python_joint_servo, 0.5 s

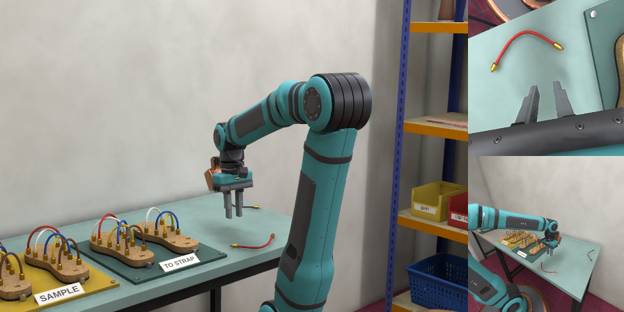R joints 14 -20 132 -1 73 -10, 396 -84 80, -9 1 -100, 7 100 0, 24. Camera -980 1003 627, 77 -61 -21, -62 -79 1
arm.servo_j([0.239, -0.353, 2.303, -0.012, 1.277, -0.167])
arm.gripper.move(0.024)

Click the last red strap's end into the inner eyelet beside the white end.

arm.servo_j([0.532, -0.391, 2.373, 0.009, 1.174, 0.356])
